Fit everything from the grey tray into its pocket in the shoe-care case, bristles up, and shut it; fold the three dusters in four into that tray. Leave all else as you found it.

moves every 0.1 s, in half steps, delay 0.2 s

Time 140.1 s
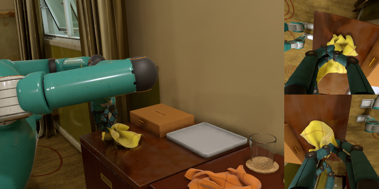C516 R459610534503596527416517449000t500500644i512509645m488502647e494545454 L450612565500600500578500563000t500498641i512500645m488503643e393563612

Lt500508503
Lt500508503i500494502
Lt500508502m500491504
hold
R500498500
R501496499 L500500500499500499500t500515504i500486504m500483506
R506490497 L499498501t500528505i500475505m500474506
R510480496 L499498504499500499500t500537504i500469504m500461506
R516472493503502500500 L499498504497502497500i500470502m500464506
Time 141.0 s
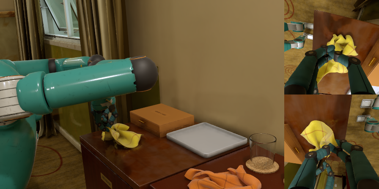C516 R460609534503596527416517449000t500500644i512509645m488502647e494545454 L450612565500600499578500563000t500500640i512499645m488504642e392563612

R519466490 L497496506494502497500t500518500i500482499m500478501
R520462492503500500500 L496494507494502497500t500507500i500491499m500491499
R520462492e499474476 L494492508493502496500t500502501i500498499
R520464492501500499500 L493492510492504494500t500499501m500500499
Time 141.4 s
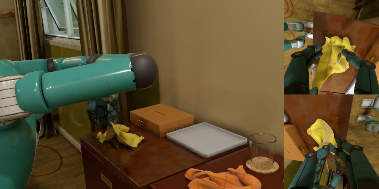C516 R462604532503596528415518450000t500500644i512509645m488502647e494543450 L450612566502600497578500562051t500535644i512467649m488468648e390563613

R520462492504500499500 L493490513492504494500
R519462490 L493490513492504494500t500498500i500501499
R519462490503498500500 L491490511490502493500m500501499
R520462492503498500500 L493490513490502493500t500499500
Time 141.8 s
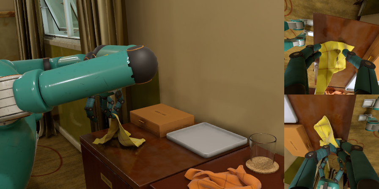C516 R467595531504595531415520450000t500500644i512509645m488502647e494538445 L448609569506599491580501560054t500536645i512465648m488465647e385563616

R518460496504500499500 L494490514489504494500m500501500
R517460497504500499500 L494490511489504494500
R516460499506500500500 L493492513490504493500t500499501i500501500m500501500
R517460500506500500500 L493492513490504493500
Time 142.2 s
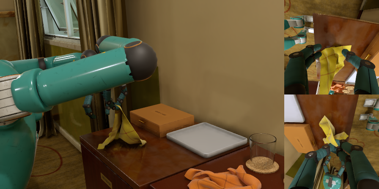C516 R471586529504594533416521450000t500500644i512509645m488502647e494535440 L447607571511598483582501558052t500535645i512466647m488466647e378563618

R516458502506498500500 L493490513492504494500
R514460500e495480489 L493490510492502494500
R514460500504500499500 L494494508493502496500
R516460502506500500500 L494494508493502496500
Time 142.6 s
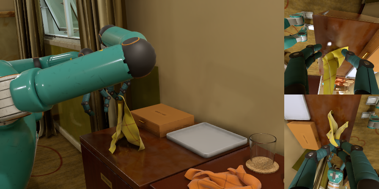C516 R475577529504593537416523450000t500500644i512509645m488502647e493532437 L445605573515596476583501556051t500535646i512467647m488467647e371562620

R514462500506498500500 L496496507494502497500
R514464500506498500500 L497496506496502499500
R510472502
R507484502 L500498503499500499500
